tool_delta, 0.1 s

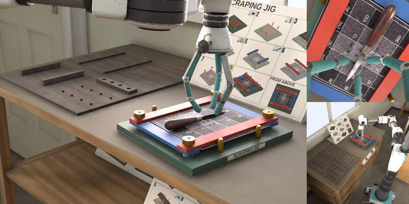R 138 442 1113, -3 100 -2, -59 0 81, 40, tips 0 -26 200, 23 13 200, -23 13 199. Base. Camera 508, 0 36 93, 100 0 0

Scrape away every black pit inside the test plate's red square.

R499500515499499501501t500500500i500500499m500499500 B500500500
